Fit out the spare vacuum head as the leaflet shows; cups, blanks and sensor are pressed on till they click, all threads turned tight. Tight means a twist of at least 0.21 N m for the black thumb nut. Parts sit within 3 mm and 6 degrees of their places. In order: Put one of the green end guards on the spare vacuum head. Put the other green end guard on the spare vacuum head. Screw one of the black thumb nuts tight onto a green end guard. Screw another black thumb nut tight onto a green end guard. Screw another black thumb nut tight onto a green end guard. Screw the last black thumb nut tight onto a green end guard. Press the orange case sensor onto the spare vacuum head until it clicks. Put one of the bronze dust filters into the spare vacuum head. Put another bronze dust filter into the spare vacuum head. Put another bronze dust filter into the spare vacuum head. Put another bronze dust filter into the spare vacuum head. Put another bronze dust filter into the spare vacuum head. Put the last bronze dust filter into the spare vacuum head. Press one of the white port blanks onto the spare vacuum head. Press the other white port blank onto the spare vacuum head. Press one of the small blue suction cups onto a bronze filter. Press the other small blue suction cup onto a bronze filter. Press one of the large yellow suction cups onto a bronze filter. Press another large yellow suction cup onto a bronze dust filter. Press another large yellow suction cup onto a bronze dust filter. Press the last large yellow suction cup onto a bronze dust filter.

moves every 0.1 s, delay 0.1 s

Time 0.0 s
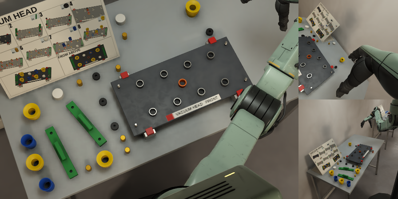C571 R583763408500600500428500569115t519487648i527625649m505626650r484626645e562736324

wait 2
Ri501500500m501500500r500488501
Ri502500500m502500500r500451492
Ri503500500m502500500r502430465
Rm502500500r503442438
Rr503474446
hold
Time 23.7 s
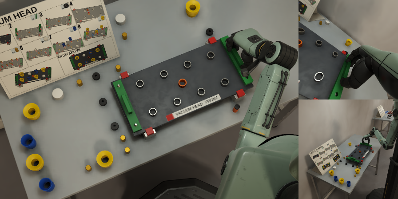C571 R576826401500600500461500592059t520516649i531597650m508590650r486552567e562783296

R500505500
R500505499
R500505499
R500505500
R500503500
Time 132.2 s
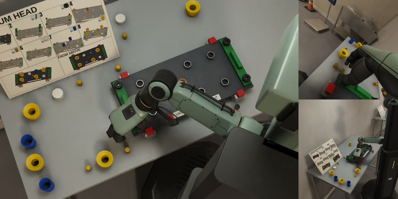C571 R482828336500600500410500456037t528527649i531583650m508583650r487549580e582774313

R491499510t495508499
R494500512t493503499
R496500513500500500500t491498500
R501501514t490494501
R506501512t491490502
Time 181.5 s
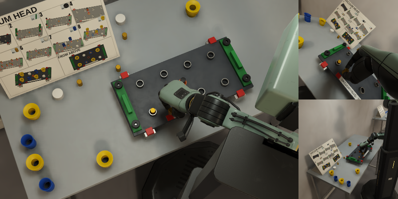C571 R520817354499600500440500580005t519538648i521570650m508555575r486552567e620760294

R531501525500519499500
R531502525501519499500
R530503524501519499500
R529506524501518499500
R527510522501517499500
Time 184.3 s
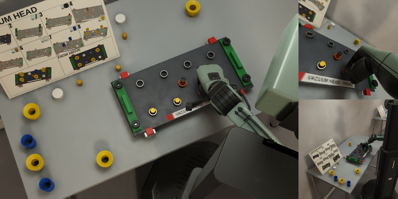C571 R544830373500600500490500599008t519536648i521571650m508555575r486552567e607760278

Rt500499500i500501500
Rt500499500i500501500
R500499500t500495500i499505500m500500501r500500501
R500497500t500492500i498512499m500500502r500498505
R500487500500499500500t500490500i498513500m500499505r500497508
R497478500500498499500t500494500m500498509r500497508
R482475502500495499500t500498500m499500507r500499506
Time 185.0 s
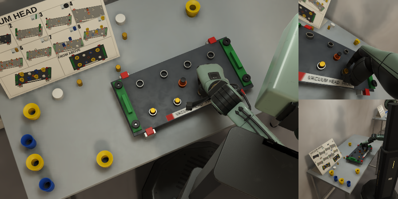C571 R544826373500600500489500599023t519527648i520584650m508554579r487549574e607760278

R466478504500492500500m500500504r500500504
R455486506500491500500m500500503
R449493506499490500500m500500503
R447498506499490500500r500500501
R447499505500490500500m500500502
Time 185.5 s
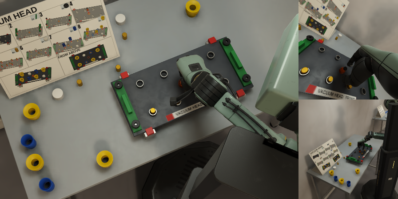C571 R523818376501600500473500596025t519526648i519586650m508553587r487549579e601768297

R447499505500489501500m500500502
R448500505499489501500
R448500506499490501500m500500502
R448500506500490501500
R448500506500490501500
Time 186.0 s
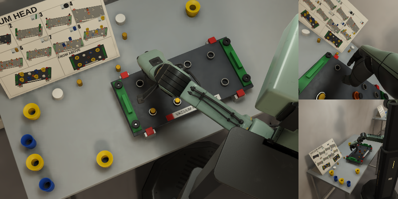C571 R494818379501600500455500589024t519526648i519586650m508553589r487549580e582774313

R448501505500490501500
R448502505500490501500
R448504506500490501500
R449507506500490501500
R450509506500490501500
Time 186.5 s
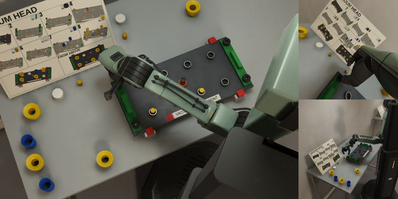C571 R465819383501600500439501579024t519526648i519586650m508553590r486549580e560773324

R451514505500489501500
R454520505500490501500
R463526505500491501500
R474528504500492502500
R487525502500495502500
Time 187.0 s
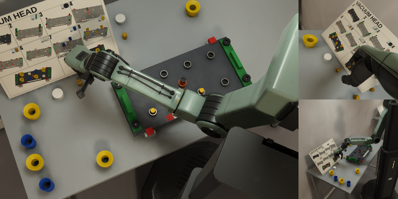C571 R441830385502600500425501566024t519526648i519586650m508553590r486549580e542768333

R496519501500497502500
R501511501
hold
hold
hold
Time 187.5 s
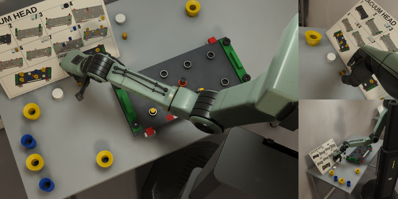C571 R438836386500600500422500563024t519526648i519586650m508553590r486549580e542768333

R500505500t500501500i500498500
R500509501t501505500i501495500
R500510501i501494500
R500510500t500504500i500495500
R500508500t500503500i501495500
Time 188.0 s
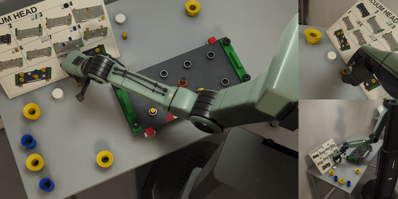C571 R438840386500600500422500563017t520530648i520581650m508553590r486549580e541768334

R500505500t500503500i501495500
R501503500t500503500i501495500
Rt500504500i500495500
Rt500504500i500495500
Rt499504500i500495500
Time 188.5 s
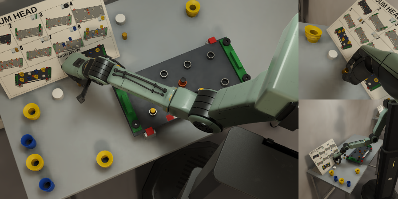C571 R438842386500600500422500563009t520535649i521574650m508553590r486549580e541768334

Rt500504500i501495500
Rt500501500i500498500
Rt501505499i501494498m500500498r500500499
Rt501510497i502490496m500499496r500500496
Rt501513496i502488495
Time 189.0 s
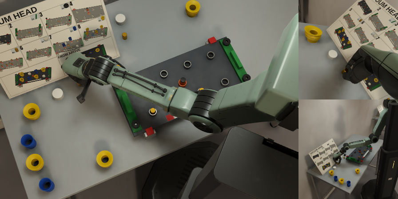C571 R438842386500600500422500563005t520537649i522570650m508553588r487549578e541768334

Rm500500496r500500496
R500498500i502487496m500500496r500500497
R500489500t501512497m500500496r500500497
R501478500m500500496r500501497
R506468499
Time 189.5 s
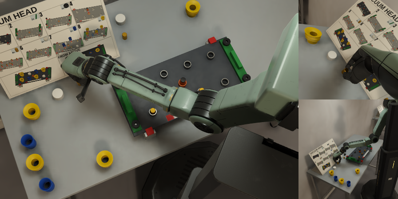C571 R438838386500600500422500563004t520538648i522570650m508552582r487549572e542768333

R514462499m500500496r500501497
R526465498
R536470497t502513496m500500497r500501497
R544479496
R548485496m500501498r500501498
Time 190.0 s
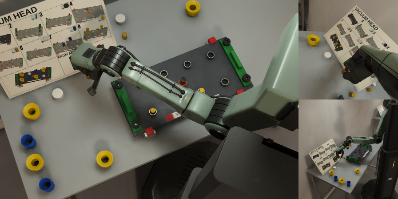C571 R454820385499600500422499563004t520538648i522570650m508553577r486551568e556772328

R549491496
R549495496
R550499496
R550501496
R545506496
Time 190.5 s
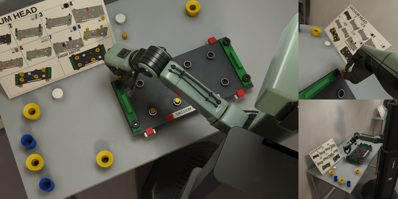C571 R481817382499600500422499563004t520538648i522570650m508553576r486551567e576774316

R536511497
R523514498
R511514499
R503510500
hold
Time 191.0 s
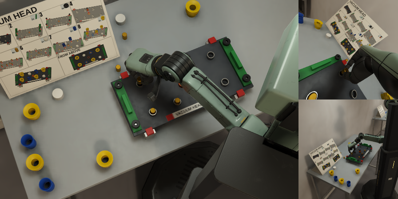C571 R492823381500600500422500563004t520538648i522570650m508553576r486551567e583774309

hold
hold
R500501500
R500504501
R500506501
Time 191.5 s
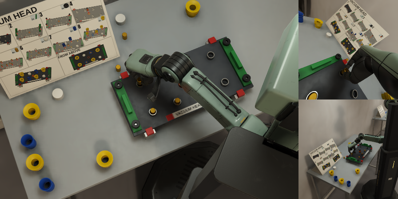C571 R492824381500600500422500563004t520538648i522570650m508553576r486551567e583774310

R500507500
R500507499t503513497m500501500r500501500
R501508499
R501507500
R500506500
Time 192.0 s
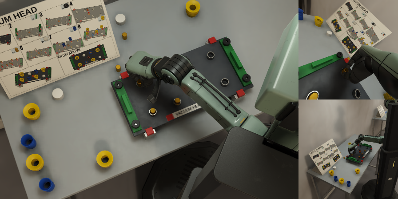C571 R492828381500600500422500563005t521538649i522570650m508554576r486552567e584774309

hold
R500502500
hold
hold
R500501500t501509497i501491497
R500502500t500503499i500497499
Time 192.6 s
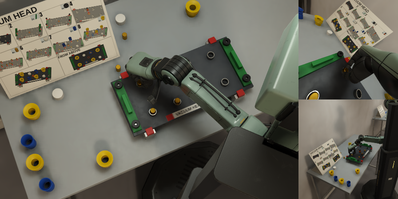C571 R492830381500600500422500563005t521538648i522570650m508554576r486552567e584774309

Rt500499500i500501500
hold
R500501500t500499500i500501500
Ri500501500
R500499500t501497500i500503500
R500497501500499500500t500493500i499509500m500498503r500498503
R498488503500496500500t499490500i498512500m500499504r500497507
R493480506500492500500t499492500i498510500m500499509r500497508
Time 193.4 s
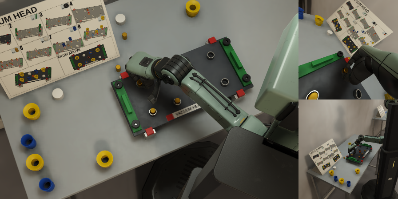C571 R492827381500600500421500561018t520530649i521580650m508553578r487550571e583774310

R482482516500487500500t500496500m500499509r500499507
R471489527500484500500t500499500m500500504r500500505
R466499532500482500500t500501500m499500503
R467510531500482500500m499500503r500500502
R474521525500483500500m500500503
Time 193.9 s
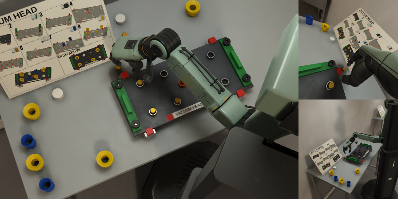C571 R477825395500600500406500534023t520526649i520586650m508552587r486549579e566774326

R482528517500484500500m500500502
R491527508500488501500
R497521503500493501500
R500512500501497500500
R500504500501499500500
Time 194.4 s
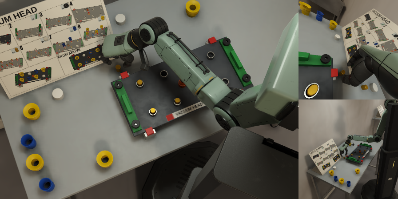C571 R472836400501600500401501515023t520527649i520586650m508552589r487549579e559772335

hold
hold
R501505499t499503500i500495500
R500509499t500505500i501494500
R500511499i501494500
R500510500500500501500t500504500i501494500
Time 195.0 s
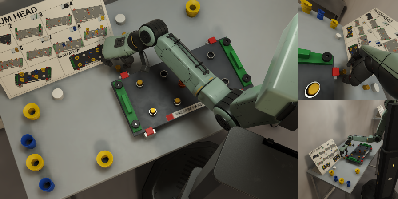C571 R472839400501600500401500515017t520530649i520581650m508552589r487549579e558772335

R500508500t499504500i500494500
R500505501i500494500
Rt500504500i500494500
R500501500t501504500i501494500
Rt500504500i501493500
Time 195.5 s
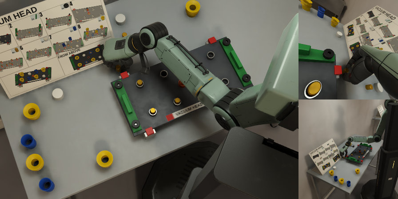C571 R472842400500600500401500515007t519536649i521573651m508552589r487549579e558772336

Rt500501500i500498499
Rt501505499i501494498m500500499r500500499
Rt501510497i502490496m500500496r500500496
Rt501513496i502487496
Rm500500496r500500496
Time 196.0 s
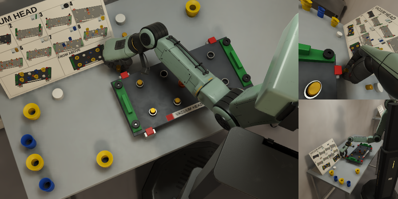C571 R472842400500600500401500515005t519537649i522570650m508552587r487549577e558772336

Rt501513497i502487496m500500496r500500497
Rm500500496r500500497
R501498500m500500496r500501497
R502489500
R505479500500499500500t502513496m500500496r500501497
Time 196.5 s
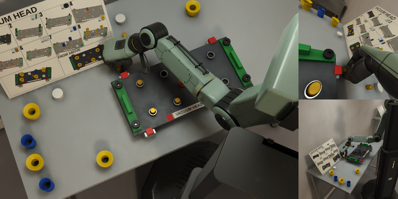C571 R472842400500600500401500515004t519538649i522570650m508552581r487549572e559772335

R514471500
R524469499500499500500m500501497r500501497
R535472499499498499500
R543478499499498499500
R547484500500498500500
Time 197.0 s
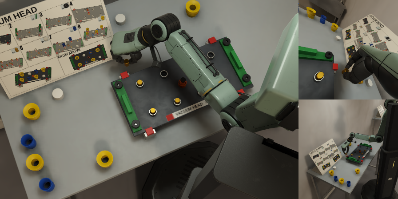C571 R485826399500600501401499513005t519538648i522570650m508553577r486551568e566774329

R549490500500498499500
R550493500499498499500
R550495500499498499500
R550497500499498499500
R549499499499498499500
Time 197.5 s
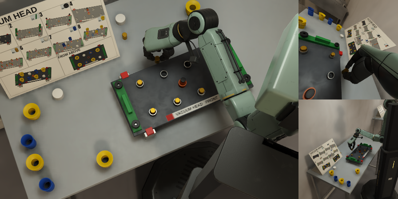C571 R512821399499600501400499509005t519538648i522570650m508553577r486551568e573774320

R545501499
R539503500500499498500
R527506500
R516508500499499499500
R508506500
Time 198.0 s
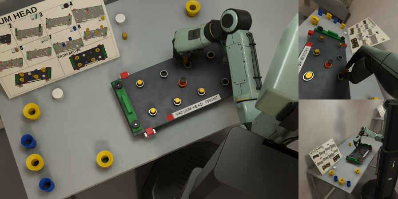C571 R532822398499600500400499507005t519538648i522570650m508553577r486551568e574774316

hold
hold
hold
R499502501501500499500t503512497m500501499r500501500
R499504501
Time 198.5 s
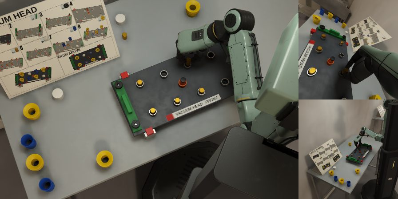C571 R533824398500600500400500507005t519538648i522570650m508553577r486551568e574774316

R499506500
R500507500
R500508500
R500507500
R500506500
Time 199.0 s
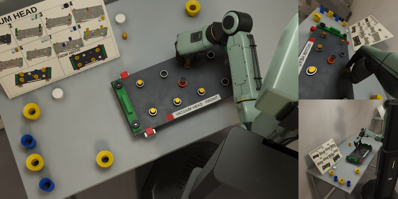C571 R533827398500600500400500507005t520538648i522570650m508554576r486552568e574774316

R500506500
R500504500
R500502500
hold
hold
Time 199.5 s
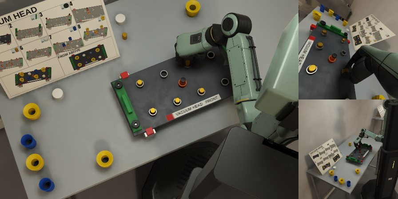C571 R533829398500600501400500507005t520538648i522570650m508554576r486552568e574774316

R500501500t501506498i501493498
R500502500t501500500i500499500
Rt500499500i500501500
hold
Rt500499500i500501500
R500500500i500502500
Rt500495500i499506500m500500501r500500501
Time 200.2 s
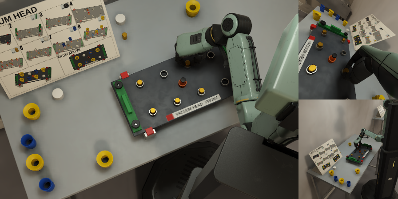C571 R533830398500600501400500507009t520535649i522571651m508554576r486552568e574774316

R500497500500501500500t500492500i498513499m500501504r500498505
R496489503500505500500t500490500i498513499m500498508r500497508
R489482506500510500500m500498509r500497508
R480484511500514500500t500498500m500499507r500499506
R473489516500517500500t500501500m500500503r500500504
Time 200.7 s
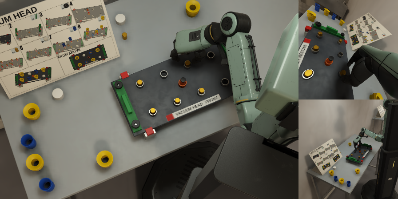C571 R529824400500600500402500517025t520525649i520586650m508552585r487548576e574774316

R470493519500519500500m500500503
R469495519500519501500
R469498518501519501500m500500502
R469499518501519501500m500500502
R469500519501519501500
